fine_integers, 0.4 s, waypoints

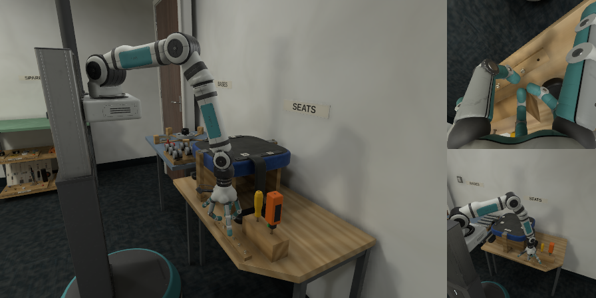R 395 -383 59, 0 -3 -100, 100 0 0, 19, tips 0 -17 133, 113 -37 129, 10 14 132, -10 14 133, -113 -37 129. Base. Camera -3 -1123 608, 45 84 -30, 88 -47 1
39500,-38321,5934,22134,22050,-350,1850,0,-1716,13271,11259,-3665,12942,1008,1405,13232,-1026,1393,13276,-11276,-3698,12884,0,0,0

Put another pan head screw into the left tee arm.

39532,-38123,1260,22104,22011,-365,1866,0,-1655,13269,11254,-3636,12943,1011,1419,13228,-1037,1395,13288,-11209,-3648,12892,1,-19,0
